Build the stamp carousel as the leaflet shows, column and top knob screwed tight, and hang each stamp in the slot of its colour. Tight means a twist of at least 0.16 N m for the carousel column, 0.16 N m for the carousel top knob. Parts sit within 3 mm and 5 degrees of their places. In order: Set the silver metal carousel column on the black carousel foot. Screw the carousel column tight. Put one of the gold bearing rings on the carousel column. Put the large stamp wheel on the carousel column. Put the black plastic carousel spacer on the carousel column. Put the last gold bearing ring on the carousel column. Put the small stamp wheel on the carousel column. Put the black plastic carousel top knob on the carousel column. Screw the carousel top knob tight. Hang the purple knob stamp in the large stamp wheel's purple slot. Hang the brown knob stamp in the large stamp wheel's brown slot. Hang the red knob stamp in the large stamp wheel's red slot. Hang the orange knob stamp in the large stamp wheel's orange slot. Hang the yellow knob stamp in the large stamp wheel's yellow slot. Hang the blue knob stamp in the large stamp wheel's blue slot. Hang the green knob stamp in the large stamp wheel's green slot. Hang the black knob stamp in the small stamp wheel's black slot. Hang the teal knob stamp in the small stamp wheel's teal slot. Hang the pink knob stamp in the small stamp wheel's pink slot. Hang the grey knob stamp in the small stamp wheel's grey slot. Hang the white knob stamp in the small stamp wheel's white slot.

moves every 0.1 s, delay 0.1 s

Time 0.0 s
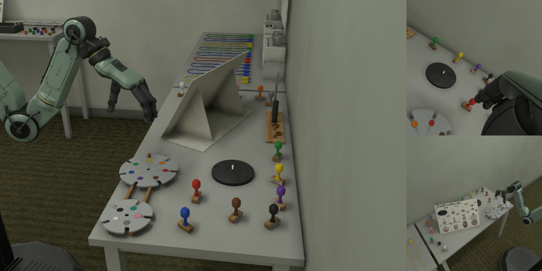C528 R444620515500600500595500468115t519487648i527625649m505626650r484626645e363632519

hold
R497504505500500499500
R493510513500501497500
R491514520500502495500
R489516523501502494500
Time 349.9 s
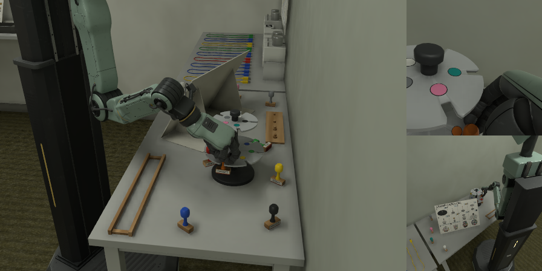C528 R511652504517594530587500452016t518537648i530573650m508572650r486552567e416632554

R494502505500510501500
R499503502
R501503501500500500500
hold
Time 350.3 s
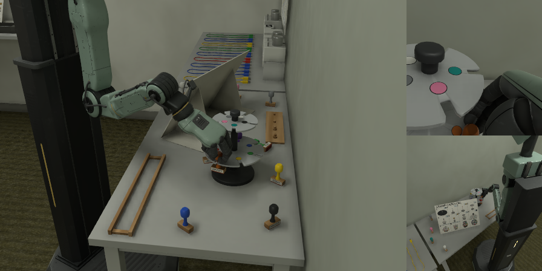C528 R508652506521594527578500437016t518537648i530573650m508572650r486552567e410632560

R500501501
hold
hold
Rt501506498m500497499
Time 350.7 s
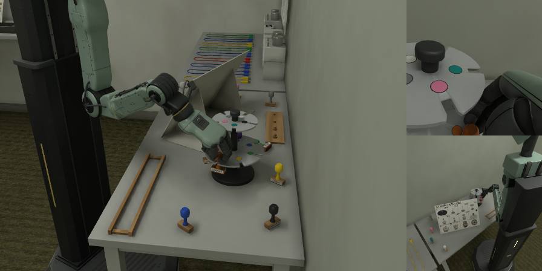C528 R508653506521594526578500437016t518537648i530573650m508572650r486552567e410632560

Rt500502500i500499500m500499500
Rt500499500i500501500m500501500
hold
Ri500501500m500502500
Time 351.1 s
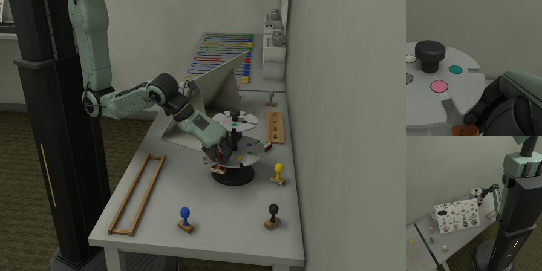C528 R508653506521594527578500437019t518535649i531574650m508573650r486552567e410632560

Rt500499500i500501500
Rt500497500i500503500m500504501
Rt501493500i500508500m500510501r500499504
Rt501491500i500510500m500515500r501497507
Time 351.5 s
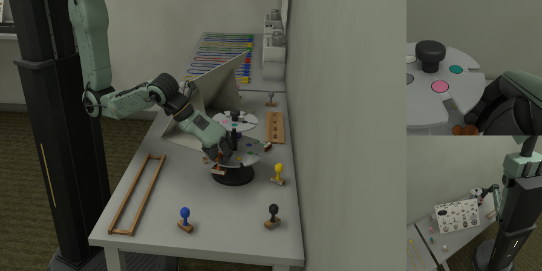C528 R508653507521594527578500438023t518533648i530576650m508575650r486552567e410632560

Rt501490500i500511500m500519499r501497509
Rt501489500i500511500m500519499r500498508
Rt501493500m500515499r500500505
Rt500497500m500509500r500500503
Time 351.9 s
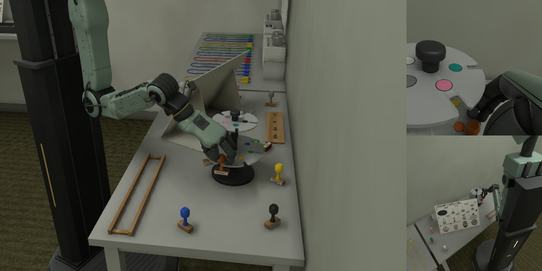C528 R508653507521594527578500438053t519521649i531590650m508597649r486548577e410632560

hold
Rm500500501
Rm500497501
R500499500m500495501
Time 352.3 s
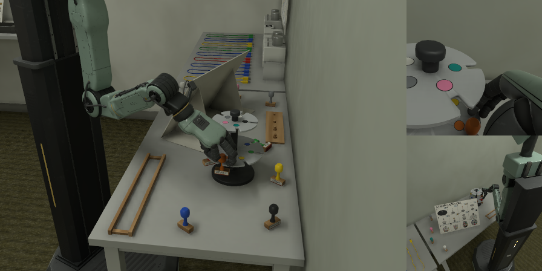C528 R508653507521594527578500437059t519519648i531593650m508602649r487548579e410632560

R498495498m500494501
R497490496m500494500
R496483491499497500500m500495500
R496479486498493502500
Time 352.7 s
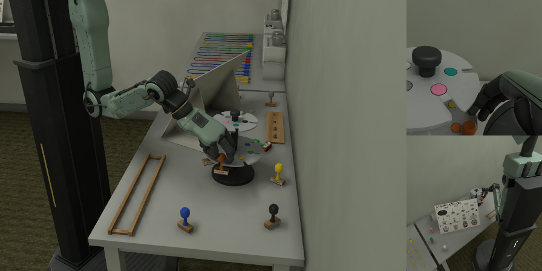C528 R507649505521594527578500438055t519519649i531593650m508595650r487548579e411632560

R505481482496482504500
R515485481494471506500
R522488481491465507500
R524490483490464505500
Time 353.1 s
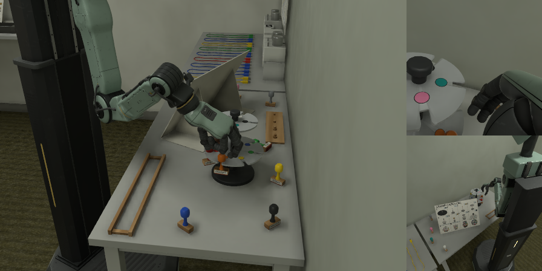C528 R510642498507597523594501466054t519519649i531593650m508593650r487548579e423631547

R525492489489464503500
R526494495489464501500
R529497503489463498500
R533501510489463496500
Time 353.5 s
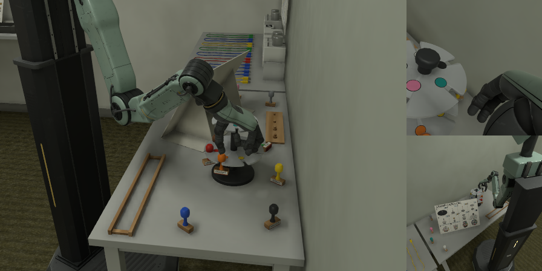C528 R521639493494600506598504521054t519519649i531593650m508593650r487548579e440624531

R536505517489463494500
R537507521491464491500
R536507522493465490500
R535507521494466490500
